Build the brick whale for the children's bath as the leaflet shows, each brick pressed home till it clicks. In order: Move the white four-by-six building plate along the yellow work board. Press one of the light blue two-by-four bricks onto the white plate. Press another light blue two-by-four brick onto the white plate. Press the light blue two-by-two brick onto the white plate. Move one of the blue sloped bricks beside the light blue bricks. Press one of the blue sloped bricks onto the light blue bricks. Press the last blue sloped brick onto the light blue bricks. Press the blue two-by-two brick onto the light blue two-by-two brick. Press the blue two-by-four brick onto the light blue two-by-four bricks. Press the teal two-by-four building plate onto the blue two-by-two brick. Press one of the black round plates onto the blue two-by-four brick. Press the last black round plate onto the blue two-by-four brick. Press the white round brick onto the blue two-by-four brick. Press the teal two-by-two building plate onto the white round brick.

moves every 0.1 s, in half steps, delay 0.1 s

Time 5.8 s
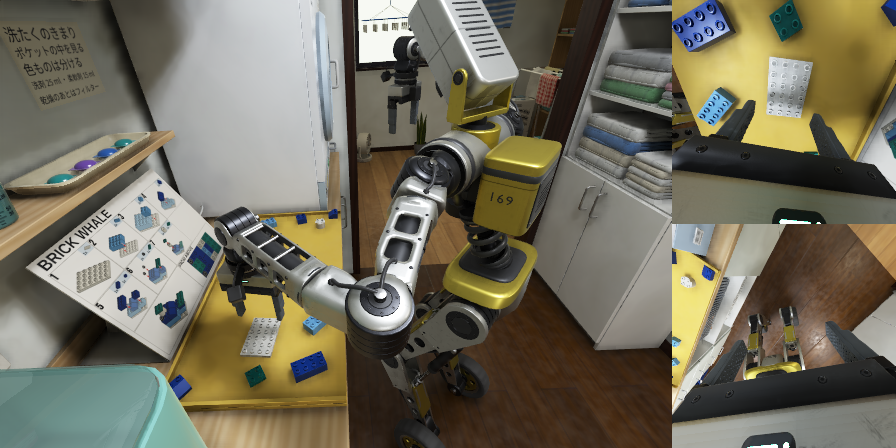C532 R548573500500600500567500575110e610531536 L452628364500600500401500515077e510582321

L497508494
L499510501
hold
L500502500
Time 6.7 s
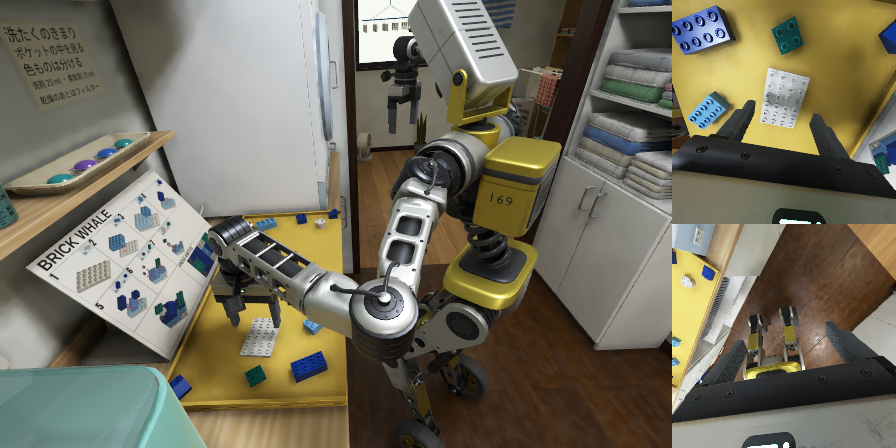C532 R548573500500600500567500575110e610532536 L451630361500600500400500508077e510583321

L503548500
L500536500e503506500
L500522500
L500510500500500500460
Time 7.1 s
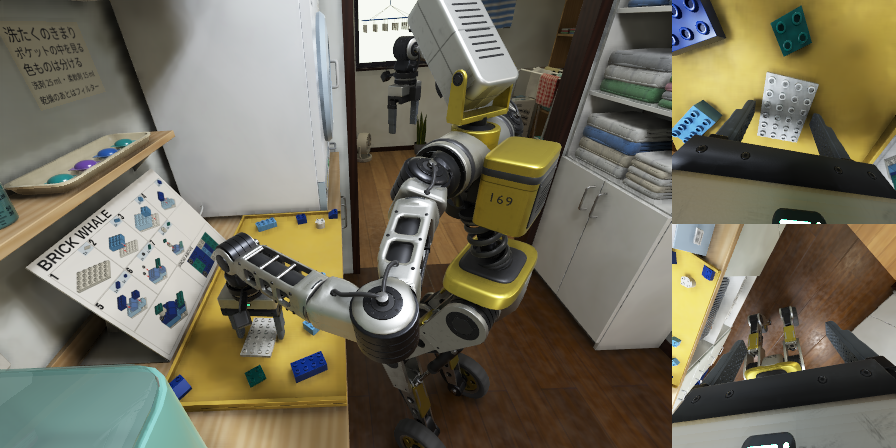C532 R548573500500600500567500575110e610532536 L452639361500600500400500509077e511583320

L500502500500500500460
L500500500500500500460
L500500500500500500490
L500498500500500500490
L500490500500500500490
L500478500
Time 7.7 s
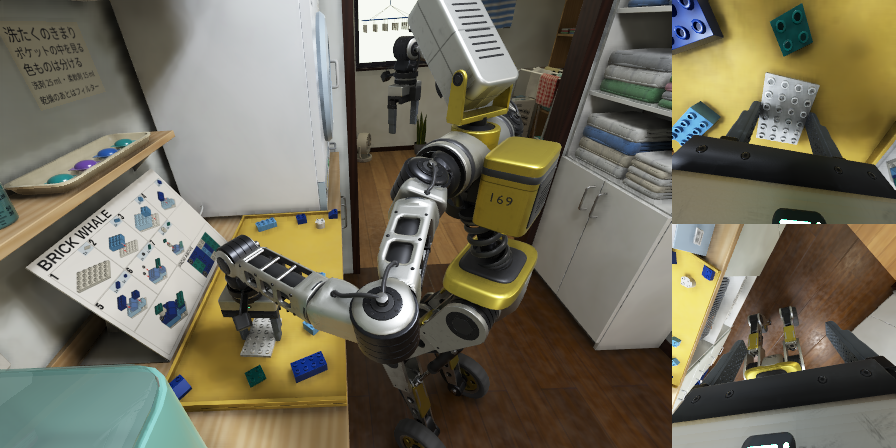C532 R548573500500600500567500575110e610532536 L452640361500600500400500509063e511583320

L500468500
L500464503
L503468514500488500500
L506476528500472500500e486502506
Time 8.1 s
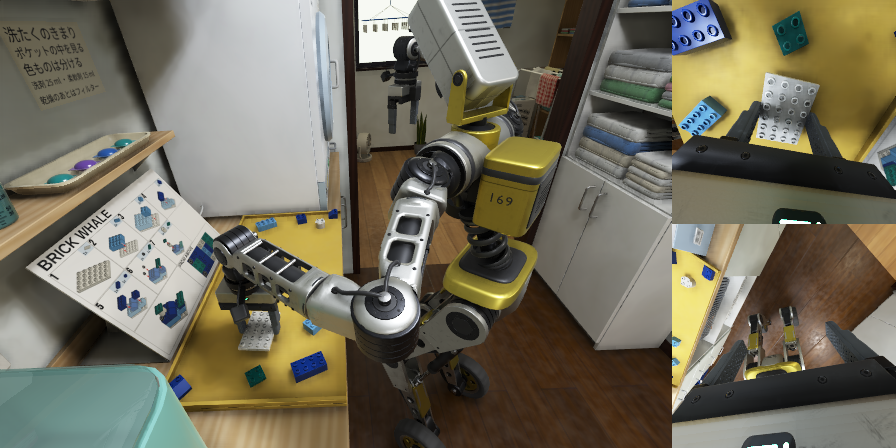C532 R548573500500600500567500575110e610532536 L452634361500600500400500509063e511583320

L511486555500448500500e472498512
L514494580500426500500e459492516
L517500592500414500500e449484521
L518500593500412500500e444480526
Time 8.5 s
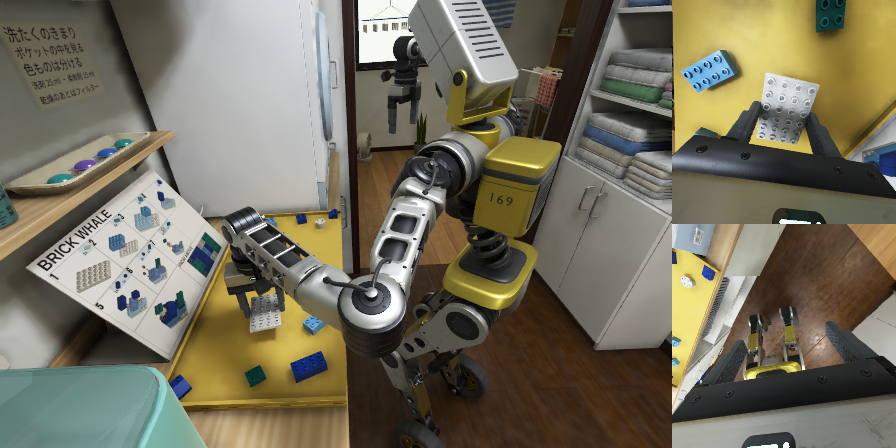C532 R548573500500600500567500575110e610531536 L454630372500600500404500473063e506582322

L520500592500410500500e441474529
L517500592501410501500e437466536
L518502590501410499500
L518500590501412499500
